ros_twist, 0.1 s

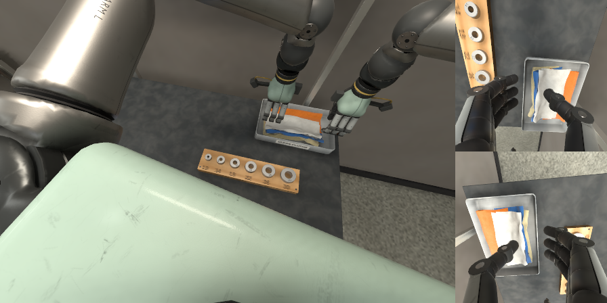R 572 -172 180, 0 1 -100, -99 -16 0, 42, tips 0 -31 145, 23 29 147, 0 29 147, -23 29 147. L 543 30 180, 1 0 -100, 99 15 1, 43, tips 0 31 145, 23 -30 147, 0 -30 147, -23 -29 147. Base. Camera 114 23 658, 41 18 -90, 39 -92 0

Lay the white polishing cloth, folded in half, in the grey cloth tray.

right_twist: {linear: {x: -0.124, y: 0.007, z: 0.049}, angular: {x: 0.00, y: 0.00, z: 0.00}}
right_gripper: {position: 0.064}
right_thumb: {thumb_x: 0.000, thumb_y: -0.034, thumb_z: 0.000}
right_index: {index_x: 0.000, index_y: 0.034, index_z: 0.000}
right_middle: {middle_x: 0.000, middle_y: 0.034, middle_z: 0.000}
right_ring: {ring_x: 0.000, ring_y: 0.034, ring_z: 0.000}
left_twist: {linear: {x: -0.151, y: 0.114, z: 0.055}, angular: {x: 0.00, y: 0.00, z: 0.00}}
left_gripper: {position: 0.064}
left_thumb: {thumb_x: 0.000, thumb_y: 0.034, thumb_z: 0.000}
left_index: {index_x: 0.000, index_y: -0.037, index_z: 0.000}
left_middle: {middle_x: 0.000, middle_y: -0.034, middle_z: 0.000}
left_ring: {ring_x: 0.000, ring_y: -0.034, ring_z: 0.000}
cmd_vel: {linear: {x: 0.000, y: 0.000}, angular: {z: 0.00}}
